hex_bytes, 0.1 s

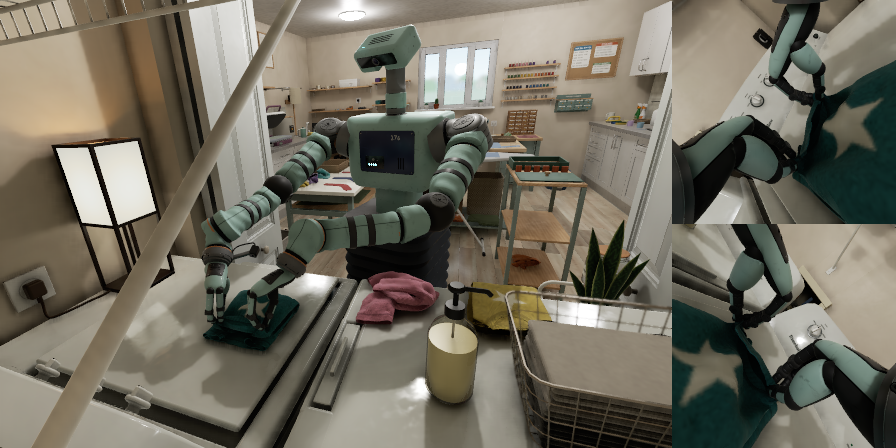R -271 412 576, -6 96 -27, 12 -26 -96, 2, tips 13 30 103, 18 44 105, 3 45 105. L -174 412 551, -13 96 -24, 74 26 62, 0, tips 12 -33 104, 18 -46 105, 3 -45 105. Base. Camera 470, -2 35 94, 100 6 0

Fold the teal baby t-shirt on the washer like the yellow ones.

7F48198137A57E280992C8017E88037EF8407F78047F67F07E77E981685A7D180D90580B81D7F67FE7CF7EF7FE8367E5800800800
